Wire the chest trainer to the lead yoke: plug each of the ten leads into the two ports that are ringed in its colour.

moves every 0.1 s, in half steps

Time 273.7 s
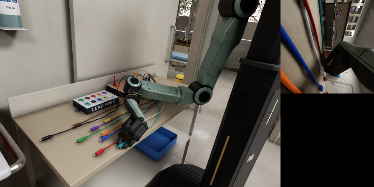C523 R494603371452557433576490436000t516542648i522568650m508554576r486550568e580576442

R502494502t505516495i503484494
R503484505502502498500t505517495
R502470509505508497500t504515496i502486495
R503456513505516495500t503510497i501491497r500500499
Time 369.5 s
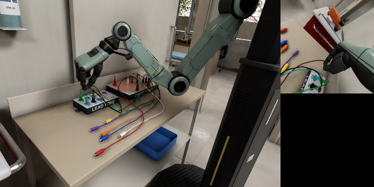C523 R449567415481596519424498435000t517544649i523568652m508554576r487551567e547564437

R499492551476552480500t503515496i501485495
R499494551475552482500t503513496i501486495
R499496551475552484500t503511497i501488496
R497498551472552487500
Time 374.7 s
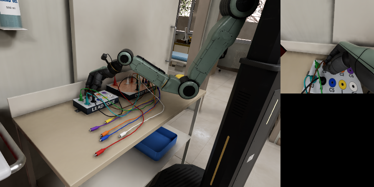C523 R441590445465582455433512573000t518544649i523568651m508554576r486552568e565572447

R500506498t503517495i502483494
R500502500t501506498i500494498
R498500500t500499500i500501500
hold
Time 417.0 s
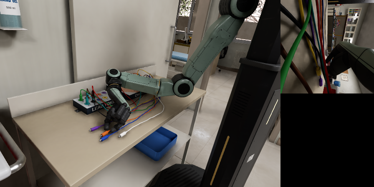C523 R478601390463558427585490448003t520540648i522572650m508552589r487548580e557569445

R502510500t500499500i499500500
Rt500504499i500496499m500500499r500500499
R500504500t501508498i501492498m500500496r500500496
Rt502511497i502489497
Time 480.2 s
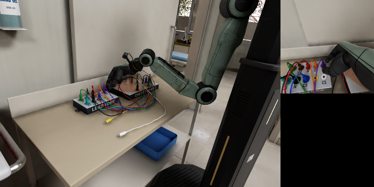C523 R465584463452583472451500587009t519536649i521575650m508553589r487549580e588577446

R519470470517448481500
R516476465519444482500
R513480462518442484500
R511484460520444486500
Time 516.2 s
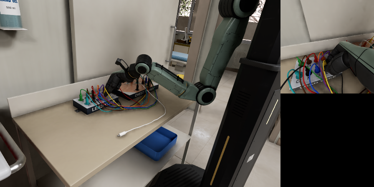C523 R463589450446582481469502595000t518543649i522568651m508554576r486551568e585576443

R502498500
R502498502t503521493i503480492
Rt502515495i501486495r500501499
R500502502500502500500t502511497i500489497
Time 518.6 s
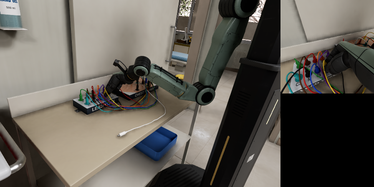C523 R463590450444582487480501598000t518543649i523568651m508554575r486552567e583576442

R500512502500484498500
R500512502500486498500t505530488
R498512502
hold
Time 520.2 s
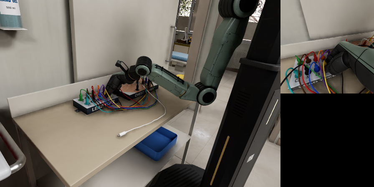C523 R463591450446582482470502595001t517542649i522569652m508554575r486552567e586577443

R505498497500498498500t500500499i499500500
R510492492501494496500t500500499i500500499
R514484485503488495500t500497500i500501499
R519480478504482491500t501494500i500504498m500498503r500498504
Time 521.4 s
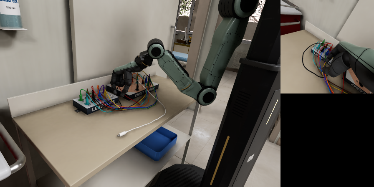C523 R482580430489598484410497543009t519537649i521576650m508552588r487548579e585576443

R531486456525442491500
R530488458526442496500m500500501
R531490456525442498500
R528492457525442500500
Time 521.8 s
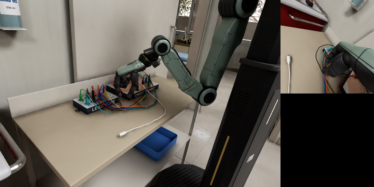C523 R488577422496600499400496505009t519537649i521576650m508552589r487548579e585576442

R525496461524442503500
R525498463523442507500
R525500465521442509500
R524502467520442511500
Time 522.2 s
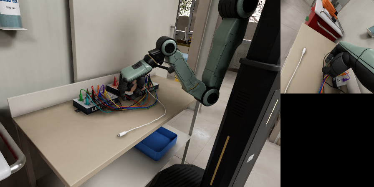C523 R494577413486598516411494455009t519537649i521576650m508552589r487548579e589577442

R522504468520442513500
R521506472517442514500
R518508473514442518500
R516510475512442519500
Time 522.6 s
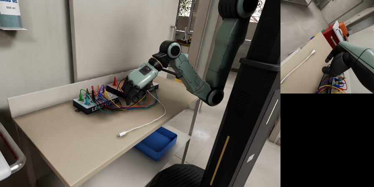C523 R497577407468593519436494423009t519537649i521576650m508552589r487548579e596577444

R515512479510442521500
R512514482508442520500
R510516484505442522500
R510520484503442523500
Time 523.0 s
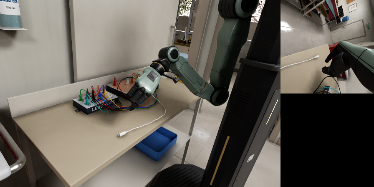C523 R500580402448585506478493403009t519537649i521576650m508552589r487548579e603577446

R507522485501442523500
R504524484497442522500
R501530486495442523500
R497534487493442523500
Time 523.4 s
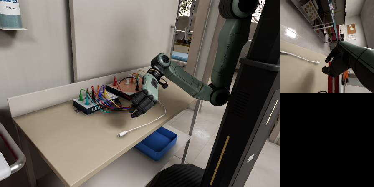C523 R500586397436572474529491405009t519537649i521576650m508552589r487548579e604577445

R493540486489440522500
R491544486487442520500
R491538488491456514500
R490530491492470508500
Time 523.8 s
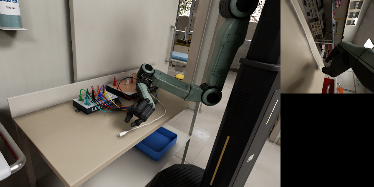C523 R499593393442561446561490422009t519537649i521576650m508552589r487548579e594577445

R493522494495480505500
R495516497497486503500
hold
R498502500500498500500
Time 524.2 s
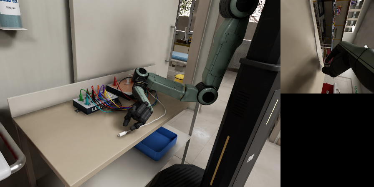C523 R498597392446557438570489430009t519537649i521576650m508552589r487548579e589577445

R500500500
hold
R498502498t500498500i499502500
R490512491500502500500
R483522486
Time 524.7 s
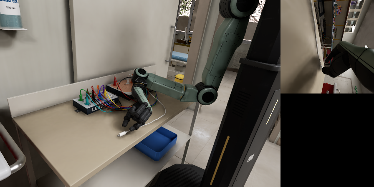C523 R497597391446557438570489430010t519536649i521577650m508552589r487548579e588577445

R481524483502504500500
R483522484
R488516489500502502500
R495510495
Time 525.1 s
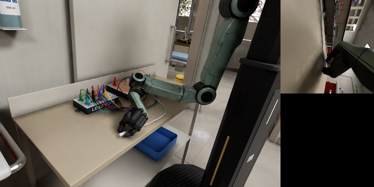C523 R493602388445557439569490428011t517535648i521578650m508552590r487548579e586577444

Rt503499500
R498506498t504498501
Rt505498501
Rt506498501
Rt505500501i500498500
R500504498t504504500i500495500
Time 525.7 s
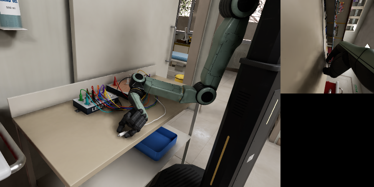C523 R493603387444557440569491428010t516536648i521578650m508552590r487548579e586577444

R503504497
Rt504505500i501495500
Rt504505500i501494500
Ri501494500
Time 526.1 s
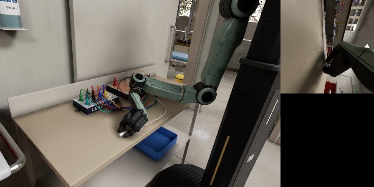C523 R493603387444557439569491428004t517539648i521573651m508552590r487548579e587577444

R500506498t503505500i501493499
Ri501492499
Rt502505500i501492499
Rt503502499i501494498
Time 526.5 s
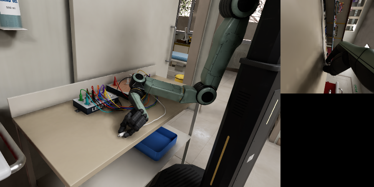C523 R493603387444556439569490428000t517542649i521570652m508552590r487548579e587577444

Rt503507498i502491497m500500498r500500498
R498506500t503511496i502487495m500500496r500500496
R500496502t503512496i502484494
R503484507502504498500t503512497i503484495m500500496r500500496
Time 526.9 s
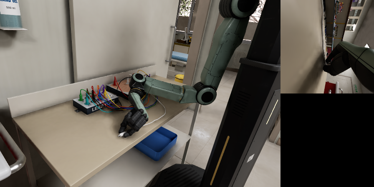C523 R493602387444557439569490428000t518543648i521569651m508553587r487548577e587577444

R506466512503510497500t502511497i502488496m500500496r500500497
R507452516506518493500t502507498i501492498m500500496r500500497
R506440526511534488500t502506498i501494498m500500496r500501497
R504436536512548484500m500500496r500501497
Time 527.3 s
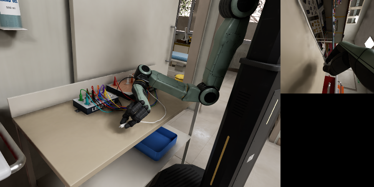C523 R494593392439563452556491418000t518542648i522568651m508553581r487549572e592577445

R502444537513556480500t501507498r500501498
R498454536511558478500t501509498i501492497m500501498r500501498
R494462536507556477500t501510498i501490497m500501498
R492468535503556476500t501507498i501494498r500501498
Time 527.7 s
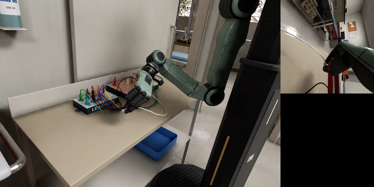C523 R494582401437576485515492401000t518542649i522568650m508554578r487550569e597577445

R490472537501556478500r500501500
R490474537501556478500i501493498
R490474537497558477500m500500501
R487478538493558476500t502508498i501492498
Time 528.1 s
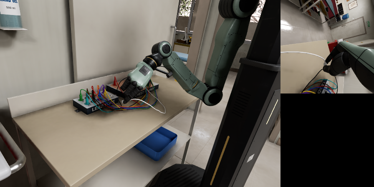C523 R492577410449586507475493403000t518542648i522569651m508554577r487551569e594577444

R487480540491556477500t501507499
R484482542490556479500t501508498i501491497
R484484542488556479500t502510497i502490497m500500499r500500499
R486486544486556480500t502512496i502489496m500500498
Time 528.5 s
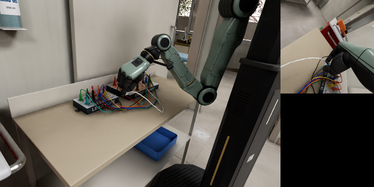C523 R490573421474595518432495427000t518542649i522568651m508554578r487551569e585576443

R486488544483556484500t502513496i502488496
R486490544481556485500t502514496i502486495r500501499
R485492546480558487500
R485494546480556489500t502512496i502488496
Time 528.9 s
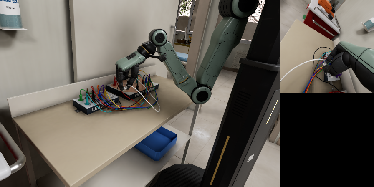C523 R488571429490599512409496459000t518543648i522568651m508554576r487552568e579575443

R485496548479556493500t502513496i502487496
R487498548479556495500
R489500549478556499500
R487502546477556501500t503513496
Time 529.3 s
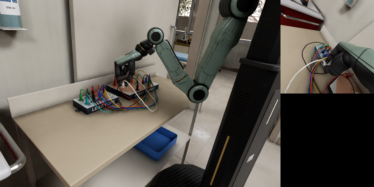C523 R485571441497600495400498508000t517543648i522568651m508554576r487552568e577575445

R488506544477556503500
R488508544476556507500
R488510544477556509500
R488514542479556512500
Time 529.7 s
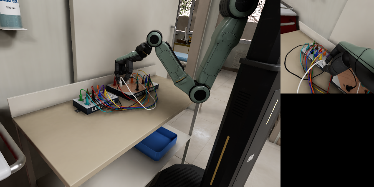C523 R481572450488597479413500550000t517543648i522568651m508554576r487552568e580576446

R485520540480556514500
R483526537480556516500
R480532534481556520500
R477538530484552523500
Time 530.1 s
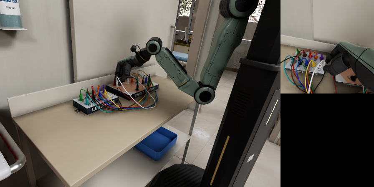C523 R476577458466590474442502581000t517543648i522568651m508554576r487552568e587577446

R479538520489540520500
R483534511493528515500
R487526505495518511500t503511497i502488496
R491518502496512507500t503510497i501490496
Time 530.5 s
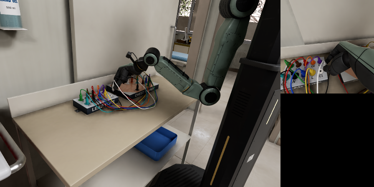C523 R472584462449583478463502593000t517543648i522568651m508554576r487552568e592577445

R496508501t503506499i501494498
Rm500500501r500499501
Rm500500502
Rr500499502
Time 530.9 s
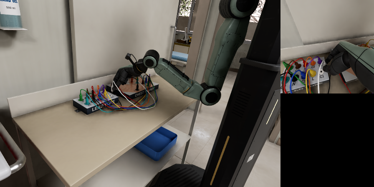C523 R471586462447582478465502594000t518542649i522569651m508554577r487551568e593577445

R498500498t501507498i500493498
R494502488500500498500t501508498
R490504479499500496500i501492498r500500499
R490504479499500496500m500500499
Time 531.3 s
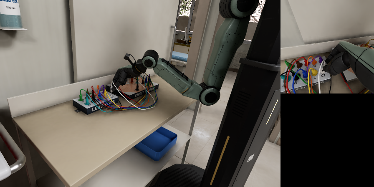C523 R470586460448583478465503594000t518542649i521569651m508554578r487551570e591577445

R494506482
R496506489500500498500
R499504496
hold
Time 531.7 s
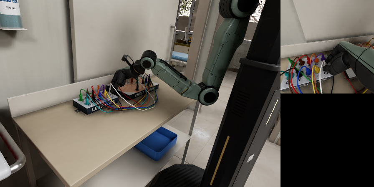C523 R469587457450584478465503594000t518542649i522568651m508554577r487551569e590577444

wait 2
R500502500i501492497
R500506500t502509497m500500499
R500506500r500501499
R500506502
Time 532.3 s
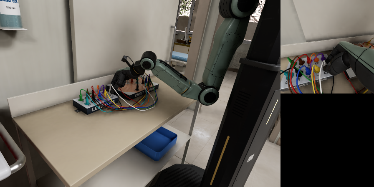C523 R469588457450584478465503594000t518543649i522568651m508554576r487551568e590577444

R500506500
R502506500
hold
Ri502491497
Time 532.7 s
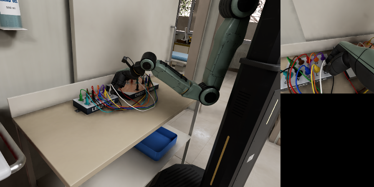C523 R469589457450584478465503594000t518543648i522568651m508554576r487552568e591577445

Rt502511497i502489497
Rt502513496i502488496
Rt502514495i502486495
Rt502518494i502483493
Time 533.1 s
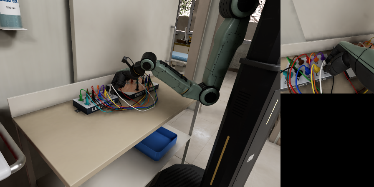C523 R469589457450584478465503594000t518543648i522568651m508554576r487552568e591577445

R498504498500504500500t502515495i502485495
R498506498500510500500i502486495
R501506496500516500500t503517494i503484494
R501508496500520500500t502519494i503481493
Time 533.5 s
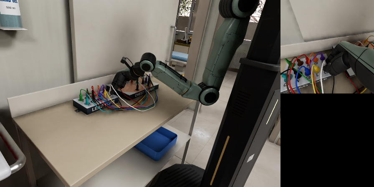C523 R469590457448584482472503596000t518543648i522568650m508554576r487552568e590577444

R501508496500522498500t503520493i504480492
R501508496498520498500
R499508496498512500500
R498506498
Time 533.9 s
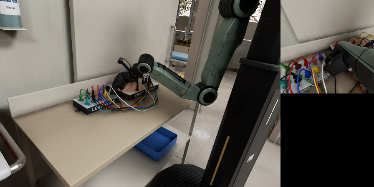C523 R469590457446583489485504599000t518543648i524567650m508554576r487552568e587577443

R498506500500500498500
hold
R498504500t502513496i500487496
R498502502t501503499i500497499
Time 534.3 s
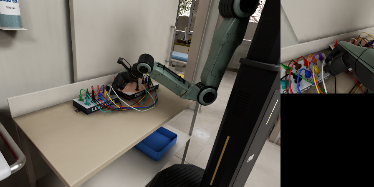C523 R469590457446584489485504599000t518543648i524567651m508554576r487552568e587577443

R497500503t500499500i501500500
Ri501500500
Rt501500500i500501500
R496500499503496503500t501500500
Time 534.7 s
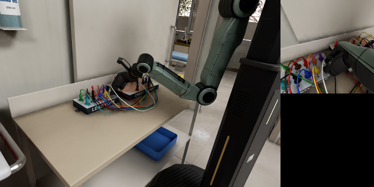C523 R469590457447584489485504599001t517541648i524569651m508554576r487552568e586577443

R497498497505494505500t501498500i500502500
R498498498505494505500t500498500i500502499
R498500498503494505500i500502499
Ri500501500
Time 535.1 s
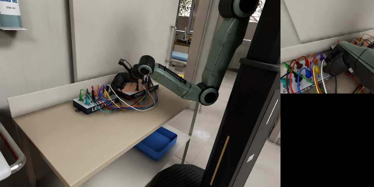C523 R468590456444582489480500598004t518539648i524571650m508554576r487552568e589577444

Rt500501500
Ri499501500m500499503r500499502
Rt501501500i498501500m500499507r500498506
Rt502502501i498497500m500499513r500497512
